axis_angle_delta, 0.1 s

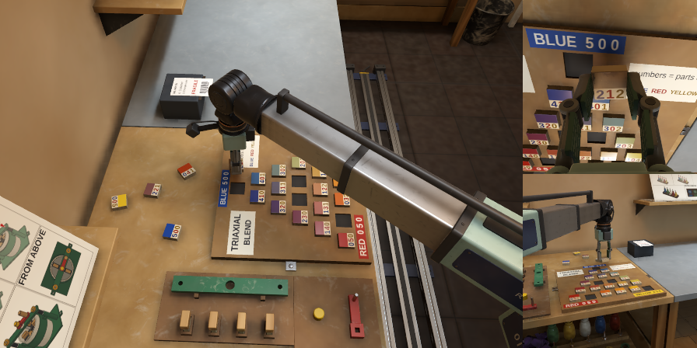R 677 -490 69, 1 0 -100, 12 -99 0, 35. Base. Camera 594 131 842, 2 -60 -80, -100 -3 0

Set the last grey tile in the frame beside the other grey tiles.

position: -7.2 0.5 -0.5; rotation: 0.00 0.07 -1.00 3.2; gripper: 2.6
base: 0.0 0.0 0.0
